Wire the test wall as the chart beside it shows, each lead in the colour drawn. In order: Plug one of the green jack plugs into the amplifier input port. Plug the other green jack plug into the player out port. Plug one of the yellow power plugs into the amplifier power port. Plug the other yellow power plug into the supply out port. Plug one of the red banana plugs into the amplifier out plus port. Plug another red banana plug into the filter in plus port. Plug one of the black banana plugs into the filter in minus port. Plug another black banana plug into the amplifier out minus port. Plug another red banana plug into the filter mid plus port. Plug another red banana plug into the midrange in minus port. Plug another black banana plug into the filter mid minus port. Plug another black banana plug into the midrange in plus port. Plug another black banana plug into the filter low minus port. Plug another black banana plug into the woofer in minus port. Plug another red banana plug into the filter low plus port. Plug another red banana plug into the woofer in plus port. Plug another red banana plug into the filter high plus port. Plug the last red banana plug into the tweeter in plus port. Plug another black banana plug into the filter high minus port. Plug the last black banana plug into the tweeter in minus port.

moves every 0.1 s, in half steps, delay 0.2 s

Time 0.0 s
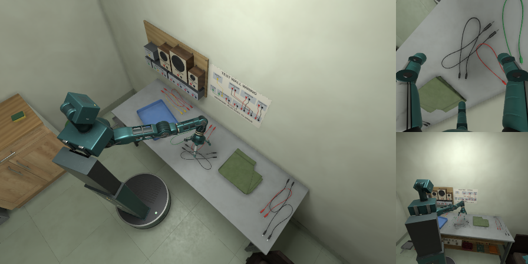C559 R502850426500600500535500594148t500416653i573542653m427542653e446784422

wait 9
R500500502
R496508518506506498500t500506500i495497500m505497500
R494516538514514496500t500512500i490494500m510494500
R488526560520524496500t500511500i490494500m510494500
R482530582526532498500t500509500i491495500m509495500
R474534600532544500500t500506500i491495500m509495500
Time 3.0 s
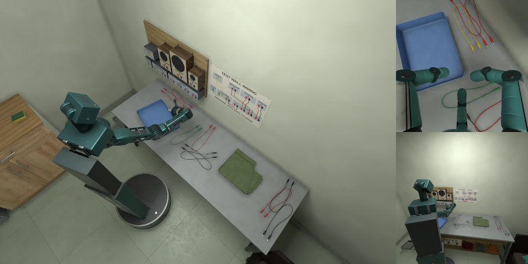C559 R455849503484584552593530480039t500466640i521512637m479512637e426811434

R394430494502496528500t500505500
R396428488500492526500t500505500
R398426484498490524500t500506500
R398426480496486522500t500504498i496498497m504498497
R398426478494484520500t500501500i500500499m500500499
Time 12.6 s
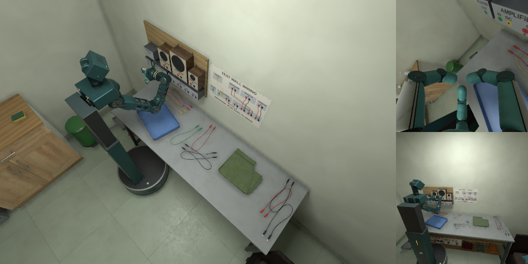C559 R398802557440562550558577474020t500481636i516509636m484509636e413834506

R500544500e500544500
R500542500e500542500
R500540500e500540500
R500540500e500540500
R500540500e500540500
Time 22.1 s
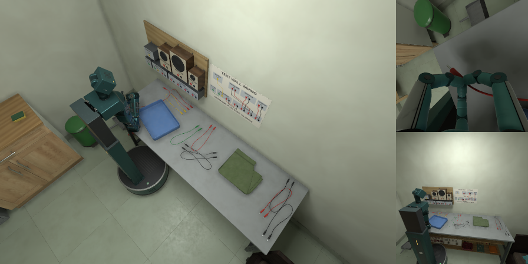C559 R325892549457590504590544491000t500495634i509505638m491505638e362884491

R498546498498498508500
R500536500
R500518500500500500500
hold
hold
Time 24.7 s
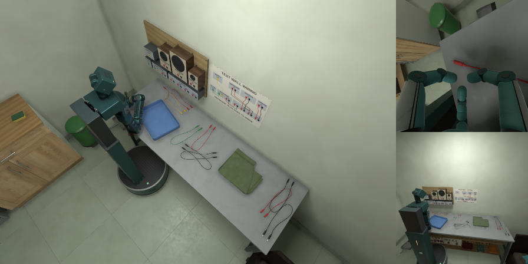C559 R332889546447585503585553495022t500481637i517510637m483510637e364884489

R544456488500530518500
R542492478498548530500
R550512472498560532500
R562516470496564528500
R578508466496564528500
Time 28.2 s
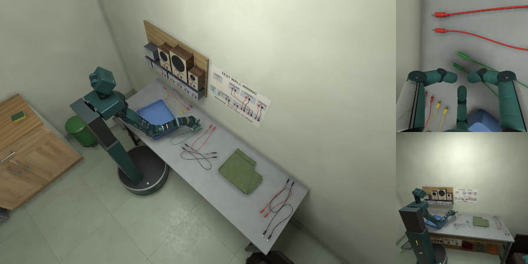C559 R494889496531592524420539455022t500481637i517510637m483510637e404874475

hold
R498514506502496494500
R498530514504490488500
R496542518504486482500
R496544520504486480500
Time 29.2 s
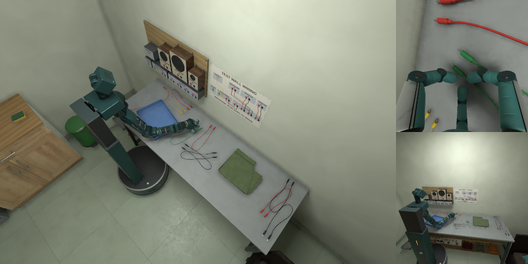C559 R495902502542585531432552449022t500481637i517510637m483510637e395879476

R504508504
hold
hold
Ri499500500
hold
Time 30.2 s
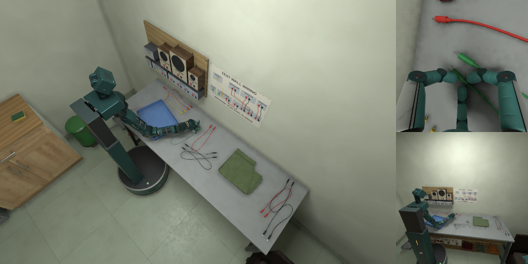C559 R496905503543585532432553449020t500482637i516509637m484509637e395878476

Rt500504500i495497500m505497500
R500506500t500500499m505497500
Rt500503498i495497496m505497496
R500506500t500504498i494497495m506497495
hold
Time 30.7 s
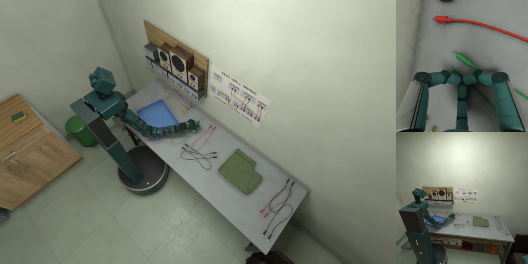C559 R497905503543585532432553449007t500488637i510506638m490506638e395878476

hold
R500484500
R500460500
R500430498496500504500
R494418492490500510500t500502499i493496495m507496495
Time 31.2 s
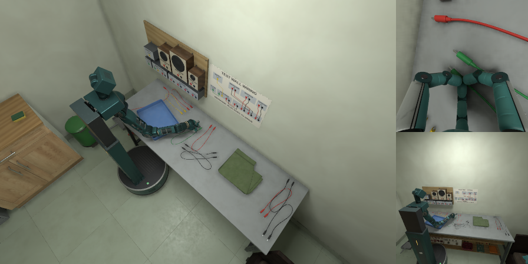C559 R496905503542585532432553449004t500491635i510506637m490506637e395878476

R482422476478504524500m507496494
R470432458468510534500i492495494m508495494
R466416450466520522500t500503498i491495493m509495493
R468396450470524504500
R474382460476524486500t500503498i490494492m510494492
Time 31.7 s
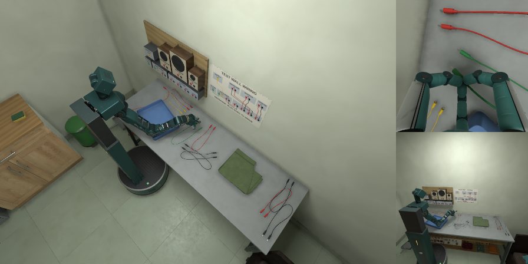C559 R493886498530594518424535445004t500491634i510506637m490505637e406873477

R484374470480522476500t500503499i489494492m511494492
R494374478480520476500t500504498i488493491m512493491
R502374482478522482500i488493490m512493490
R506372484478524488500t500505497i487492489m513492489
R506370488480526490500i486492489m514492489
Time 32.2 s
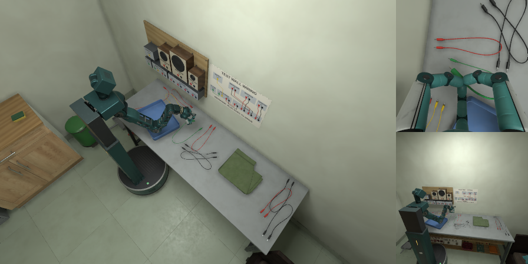C559 R487856487541591491417534455001t500494633i509505637m491505637e415866481

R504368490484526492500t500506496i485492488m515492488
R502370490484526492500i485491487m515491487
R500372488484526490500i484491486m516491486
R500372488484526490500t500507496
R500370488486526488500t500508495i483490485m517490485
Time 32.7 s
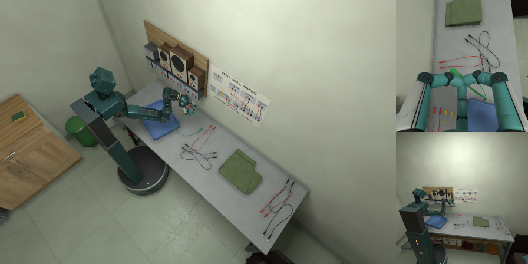C559 R489821483545583467412536470001t500494633i509505637m491505637e433844493

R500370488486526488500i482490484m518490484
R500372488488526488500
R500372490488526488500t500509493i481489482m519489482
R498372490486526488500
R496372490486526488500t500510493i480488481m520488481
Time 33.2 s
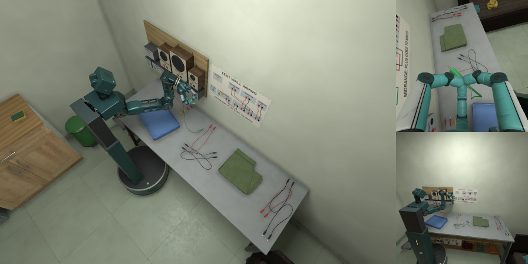C559 R488787479542574447410542487001t500494634i509505638m491505638e440817505

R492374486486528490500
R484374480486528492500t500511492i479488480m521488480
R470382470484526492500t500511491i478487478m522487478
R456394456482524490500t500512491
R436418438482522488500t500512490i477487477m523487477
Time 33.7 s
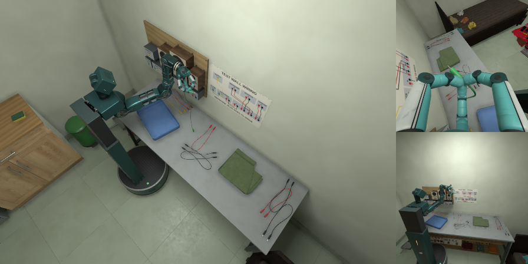C559 R486752475532563429413549504000t500495634i509505638m491505638e439789511

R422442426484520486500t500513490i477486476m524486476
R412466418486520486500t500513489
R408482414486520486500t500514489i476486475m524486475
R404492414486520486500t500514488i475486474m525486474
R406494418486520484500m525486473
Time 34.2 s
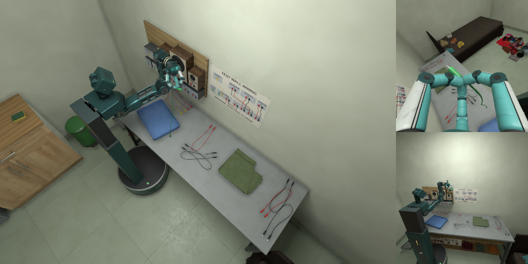C559 R468732458523549416421559513000t500495634i508505638m492505638e439780508

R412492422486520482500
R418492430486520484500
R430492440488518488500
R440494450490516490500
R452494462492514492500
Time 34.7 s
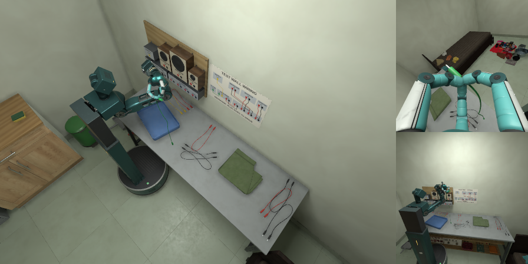C559 R444729437513535407433572518000t500495634i508505638m492505638e443785498

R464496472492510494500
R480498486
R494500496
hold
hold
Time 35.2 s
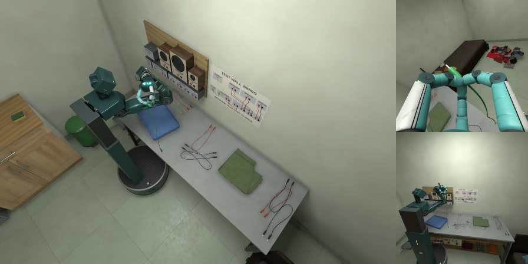C559 R432728427506528404440578519000t500495634i508505638m492505638e445786490

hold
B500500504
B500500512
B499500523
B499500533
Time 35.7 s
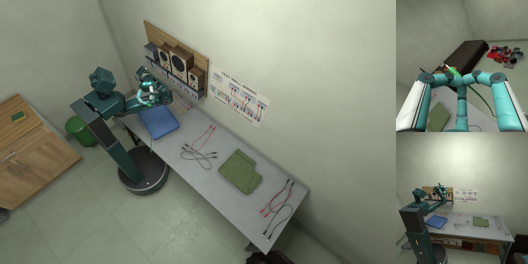C559 R433728427506528404440578519000t500495634i508505638m492505638e445786491

B499500542
B498500550
R500500502 B498500557
B498500564
B498500570
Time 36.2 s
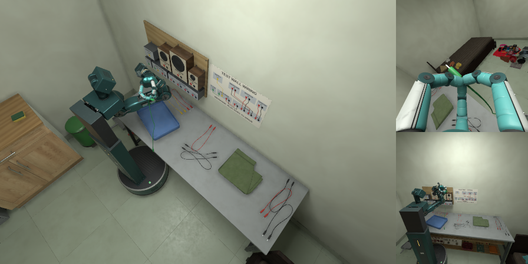C559 R436728438518528406438578511000t500495634i508505638m492505638e440786502

B497500576
R498500502 B497500579
B497500581
B498500583
B498500584
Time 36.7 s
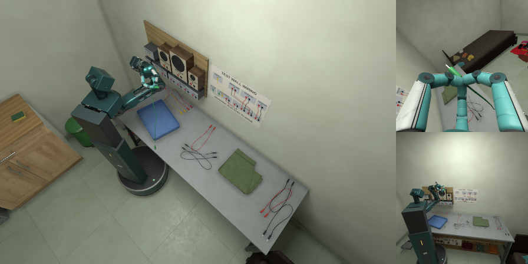C559 R438728461542528414437578495000t500495634i508505638m492505638e425786524

B497500583
B497500581
B498500577
B498500573
B497500568
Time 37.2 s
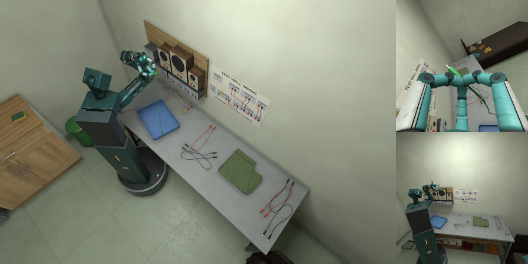C559 R433728487566528430442578476000t500495634i508505638m492505638e402786543

B498500562
B498500554
B498500546
B499500537
R502500498 B499500528
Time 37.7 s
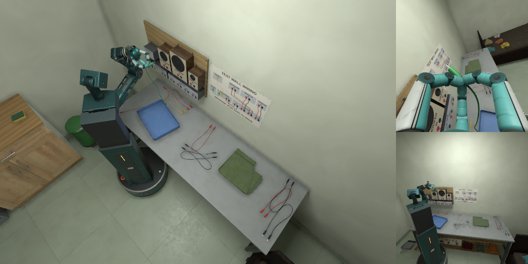C559 R424728506581528448449578463000t500495634i508505638m492505638e380786553

B499500518
hold
R502498498
hold
hold
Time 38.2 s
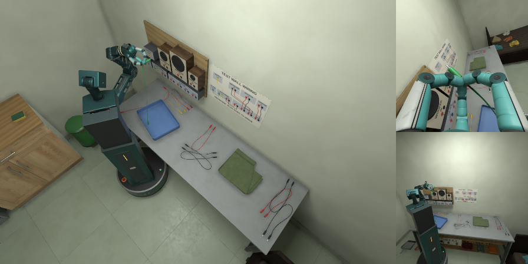C559 R419728512585528456453578458000t500495634i508505638m492505638e371786555

hold
hold
hold
hold
hold
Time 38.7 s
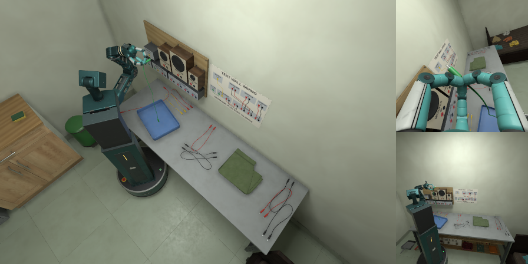C559 R420728512585528456453578458000t500495634i508505638m492505638e372786555

hold
hold
R500514496498500502500
R500528492496498504500
R500544488494498506500
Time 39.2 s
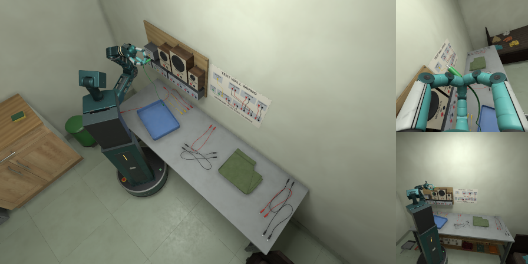C559 R420728512585528456453578458000t500495634i508505638m492505638e372786555

R498558488492500508500
R498574490490500510500
R496586498490498512500
R494594522490494514500
R490594552490490516500
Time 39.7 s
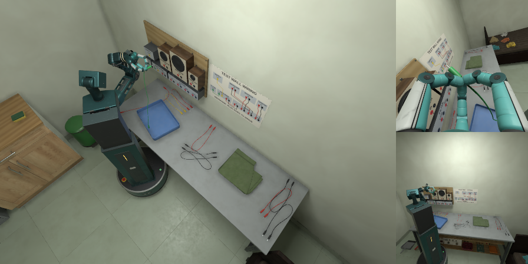C559 R419741509584530455449572453000t500495634i508505638m492505638e373795555

R486580582490486516500
R482566602490484514500
R478558608488484514500
R476560606486484514500
R474566602486484512500
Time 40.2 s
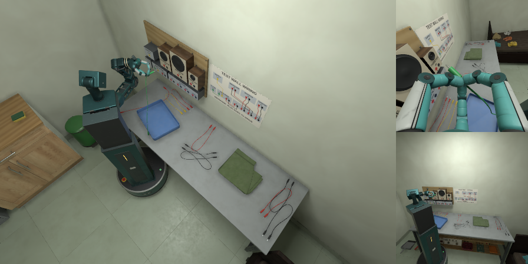C559 R417763525584536460446560441000t500495634i508505638m492505638e364816557

R472574596486484510500
R468582588488484506500
R464588580490482504500
R460592574490480504500
R460594572492478504500
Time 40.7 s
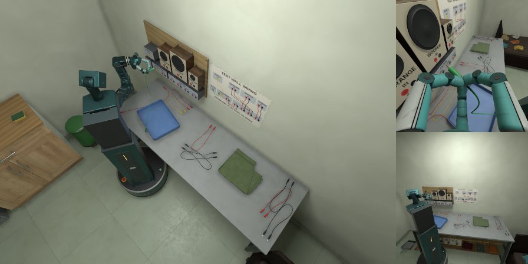C559 R409782552586539467450547427000t500495634i508505638m492505638e351834554

R464592574492478504500
R468592576492480504500
R466592578492480504500
R460594574492480504500
R450594564492478504500
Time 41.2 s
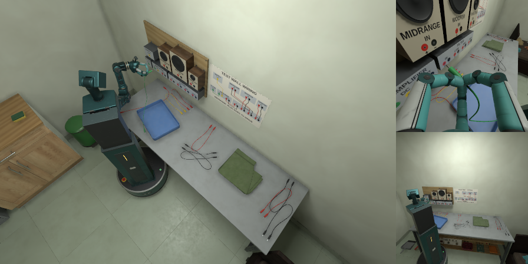C559 R400807572590539480464539415000t500495634i508505638m492505638e341852544

R446590556492478502500
R460578558494480500500
R480564560496482498500
R508538554
R524512540498496500500
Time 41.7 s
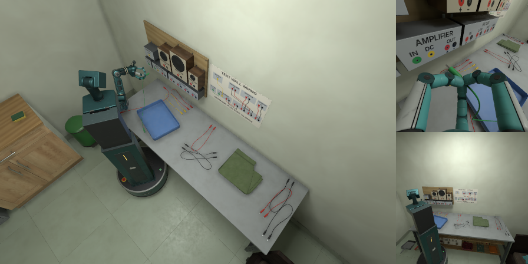C559 R388831590592540494480532407000t500495634i508505638m492505638e336863534

R522498522
hold
hold
hold
hold
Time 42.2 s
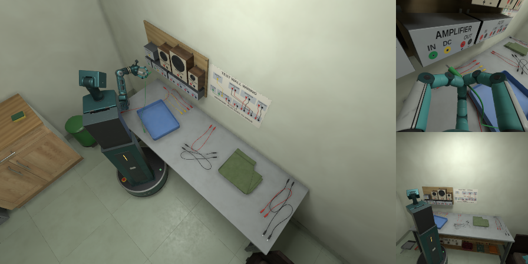C559 R391835599592539497484530406000t500495634i508505638m492505638e338862535

hold
R486500486
R474496470
R476482448500506500500
R490462432498514498500
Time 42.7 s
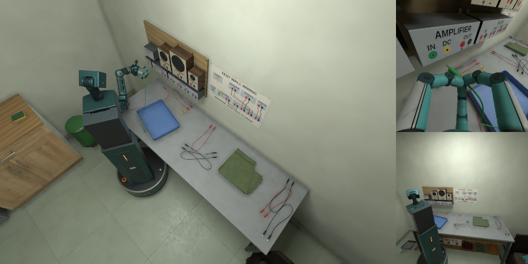C559 R390835598592539497484530406000t500495634i508505638m492505638e337863534

R516438422494522494500
R536422420494526492500
R538416414494528492500
R528418408494528490500
R520420404494528490500
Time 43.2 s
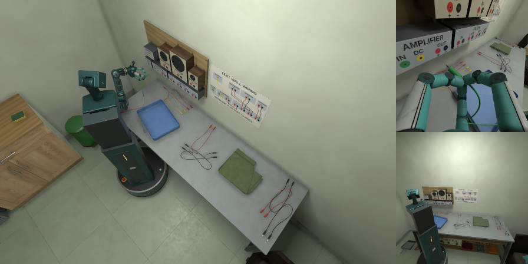C559 R390823580592536484473529408000t500495634i508505638m492505638e336862535

R516420402496528488500
R516420404498530490500
R520420404498530492500
R522418404500530492500
R520418406500530490500
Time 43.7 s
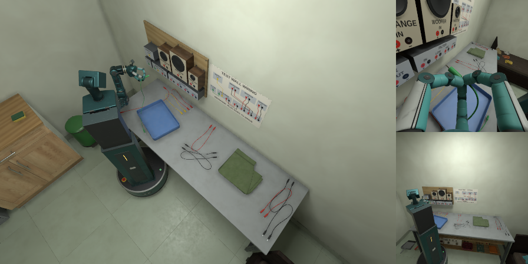C559 R396802554588527461454529416000t500495634i508505638m492505638e338854542

R518416406498530488500
R514414410498528488500
R512408414498530490500
R510402418498530490500
R508402426498530490500
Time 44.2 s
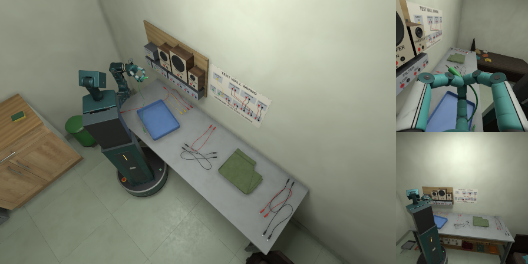C559 R401779528576520439436533431000t500495634i508505638m492505638e345840552

R506402434496530490500
R506406440496528492500
R504414446496524492500
R504424452496520494500
R502430458494516494500
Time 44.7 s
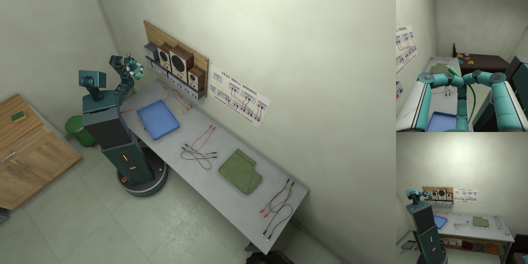C559 R402753508558513420422538450000t500495634i508505638m492505638e357817558

R502440464494514494500
R500450470496514494500
R500460476496512496500
R500468480496508496500
R500480490496504498500
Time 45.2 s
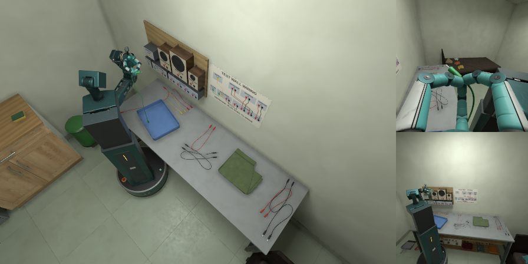C559 R403736497545508411417540461000t500495634i508505638m492505638e367802558

hold
R500500500
hold
hold
hold
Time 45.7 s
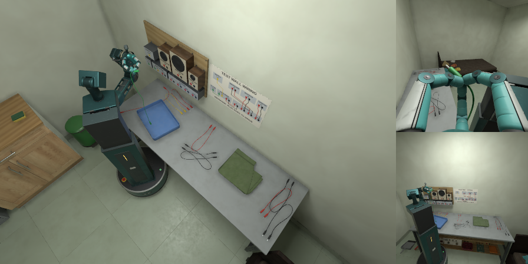C559 R402731494542505409416541464000t500495634i508505638m492505638e369799557

hold
hold
hold
hold
hold
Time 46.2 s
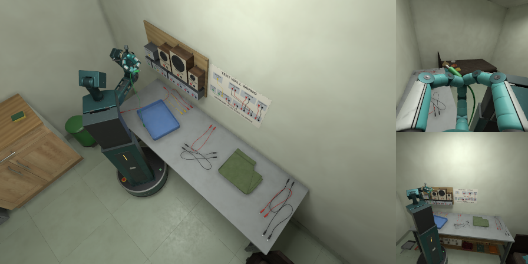C559 R403731494542505409416541464000t500495634i508505638m492505638e369799557

R508504502502498500500
R518512504502496502500
R526518506502494502500
R530524508502494502500
R532532510502492500500
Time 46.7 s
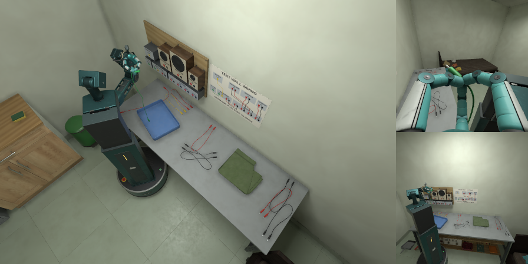C559 R404733495543506410416540463000t500495634i508505638m492505638e371800557

R534538512500490500500
R532546516500486498500
R532554522502484498500
R528560532502484498500
R522562542502482500500
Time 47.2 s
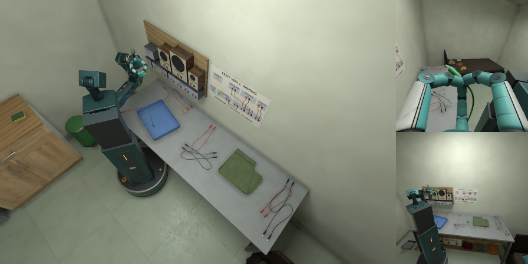C559 R413742498550507414420541456000t500495634i508505638m492505638e376809554

R512562560502478502500
R502558576502478506500
R490552590502478510500
R482550598502478512500
R478552604500478512500
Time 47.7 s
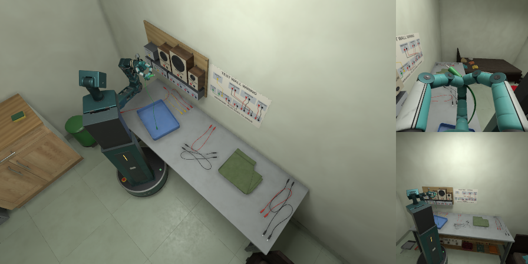C559 R418758512565508424428541443000t500495634i508505638m492505638e371826552

R478556606500478512500
R476564604500476512500
R472572600500474512500
R466580590500474510500
R462586584502472508500
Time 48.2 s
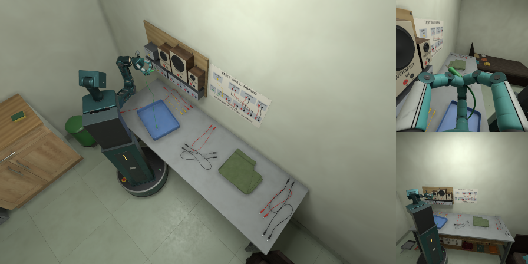C559 R413773540578516439438534429000t500495634i508505638m492505638e356835553

R460590578502472506500
R460592576504470506500
R464590576504472508500
R466590578504472510500
R464592578502474512500
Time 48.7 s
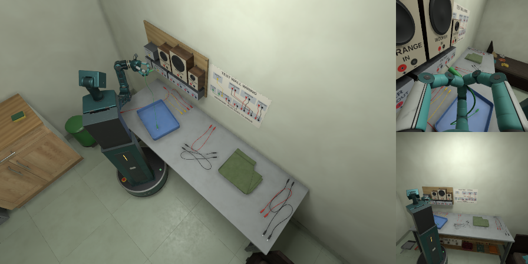C559 R404796563589522461455531416000t500495634i508505638m492505638e343850545

R460592576504474514500
R450592568504474514500
R446592560506474514500
R458580560506476512500
R480564560504480510500
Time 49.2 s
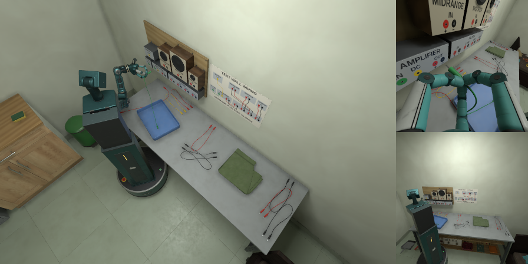C559 R393821584593533483473530408000t500495634i508505638m492505638e337860537

R506536554502488506500
R524514542
R522500522
hold
hold
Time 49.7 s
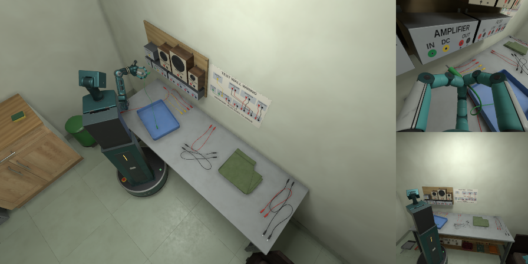C559 R390835599592539497484531406000t500495634i508505638m492505638e337862535

hold
hold
hold
R506500510
R510500520498502500500
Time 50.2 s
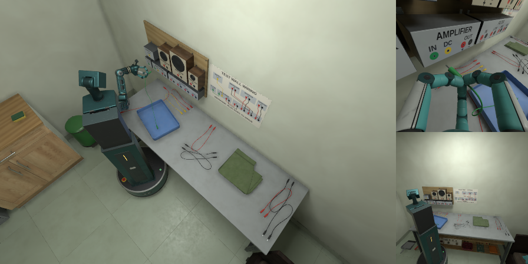C559 R391835599592540498484531406000t500495634i508505638m492505638e338862535

R516500528498504502500
R520498530
R518500526
R514500518500500500500
R512500512
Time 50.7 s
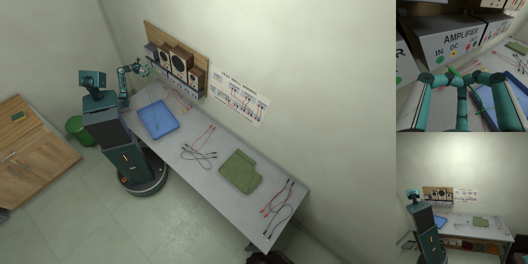C559 R394835604591540495482530406000t500495634i508505638m492505638e339858539

R510498508
R508500508
R506500508
R504500506
hold
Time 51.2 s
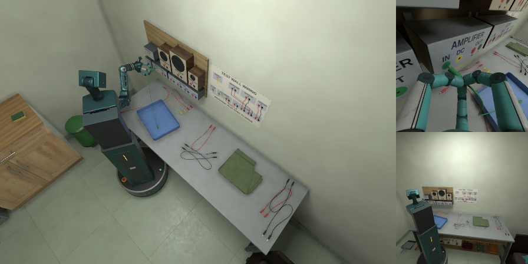C559 R397835608591540495482530406000t500495634i508505638m492505638e341856541

hold
R504500508
R504500512
R510500516
R514500518
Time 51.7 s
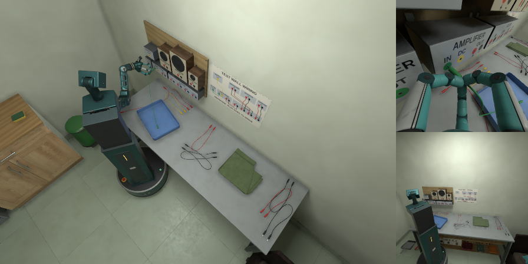C559 R397835609591540495482530406000t500495634i508505638m492505638e341855541

R518500518
R518502518
R514504514
hold
hold
